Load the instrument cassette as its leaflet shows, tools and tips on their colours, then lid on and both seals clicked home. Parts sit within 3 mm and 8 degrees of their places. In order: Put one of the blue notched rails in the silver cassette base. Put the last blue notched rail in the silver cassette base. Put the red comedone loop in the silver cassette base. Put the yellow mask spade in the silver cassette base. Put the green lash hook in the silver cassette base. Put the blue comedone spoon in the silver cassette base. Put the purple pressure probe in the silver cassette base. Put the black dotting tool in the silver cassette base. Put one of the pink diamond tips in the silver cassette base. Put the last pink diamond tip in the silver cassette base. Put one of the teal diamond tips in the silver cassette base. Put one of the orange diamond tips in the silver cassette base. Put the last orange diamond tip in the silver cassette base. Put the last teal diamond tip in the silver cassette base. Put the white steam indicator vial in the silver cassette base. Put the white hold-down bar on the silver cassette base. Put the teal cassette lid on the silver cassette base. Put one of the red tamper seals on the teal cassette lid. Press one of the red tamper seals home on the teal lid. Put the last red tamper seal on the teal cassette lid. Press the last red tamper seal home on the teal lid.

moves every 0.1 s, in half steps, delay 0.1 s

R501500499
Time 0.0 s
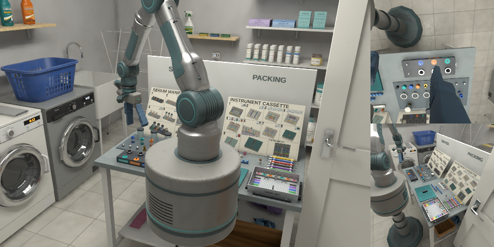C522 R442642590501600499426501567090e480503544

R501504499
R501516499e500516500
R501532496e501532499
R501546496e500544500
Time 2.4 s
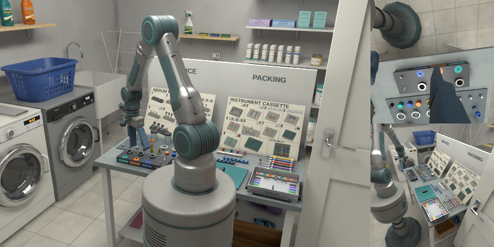C522 R445669588501600499431501573090e480531540

B477495469
hold
hold
hold
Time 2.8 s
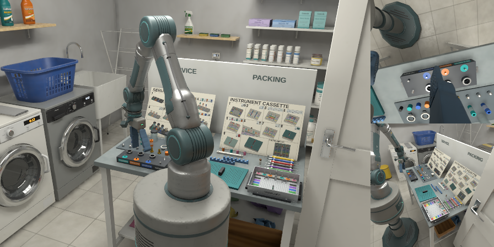C522 R448669585501600499437501578090e479531534

hold
R523502502500490500460
R549506509500476500460
R580510516501462501460
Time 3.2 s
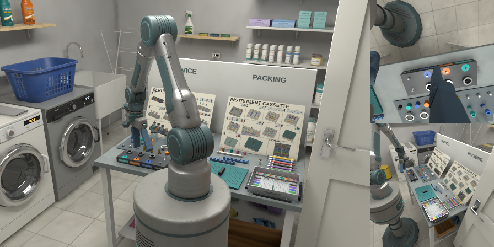C522 R451669586501600499433501574082e480531534

R602514522501450499460
R616514524501444499469
R620516525501442499500
R623516525501440499500
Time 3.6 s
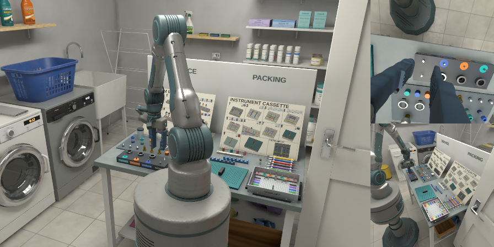C522 R472672591500600499410500545024e489530538

R620516525501440499500
R620516525501440499500
R620514525501442496500
R623514525501442496500
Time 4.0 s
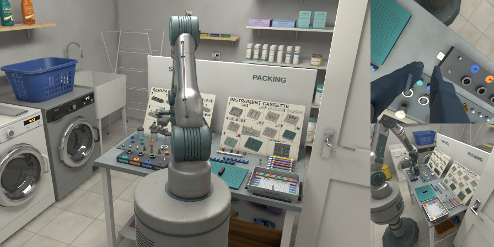C522 R498675596499600500400499502019e501531543

R620516525500440497500
R622516526501440499500
R620516525503440497500
R620514525501440496500
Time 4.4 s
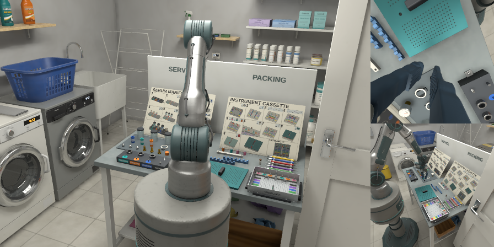C522 R524678602499600500409499459019e515535548

R620514525500442497500
R620514525500442497500
R620516525500442497500
R615518525500442497500
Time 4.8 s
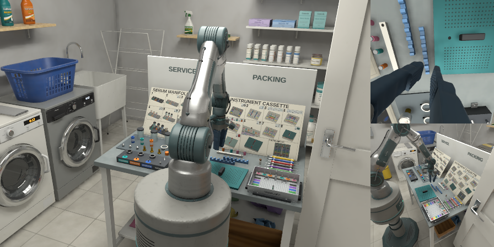C522 R549681607499600500435499424019e529540552

R606520523500448497500
R577522516503462497500
R547524508503476497500
R521516503500488497500
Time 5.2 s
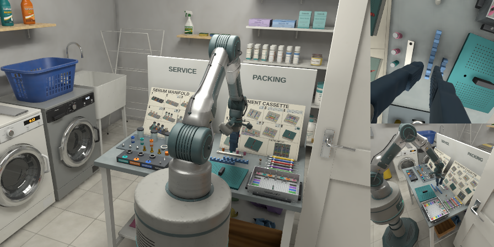C522 R569686611499600500463500407019e541548556

hold
R500498500501500499500
hold
hold
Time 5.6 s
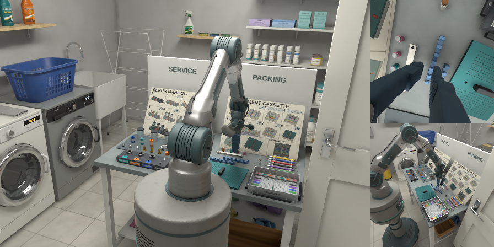C522 R570687612500600500466500406019e542550557

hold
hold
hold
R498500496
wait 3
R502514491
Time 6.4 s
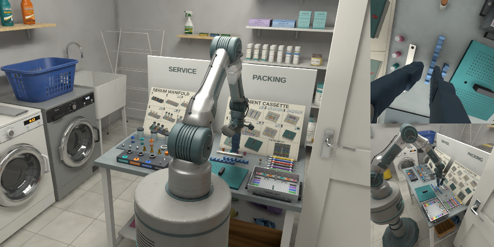C522 R570687611500600500466500406019e542550556

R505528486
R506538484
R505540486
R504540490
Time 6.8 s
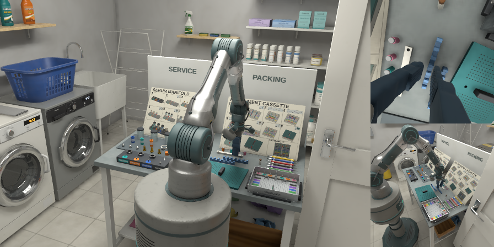C522 R571692610500600500466500406019e544552558

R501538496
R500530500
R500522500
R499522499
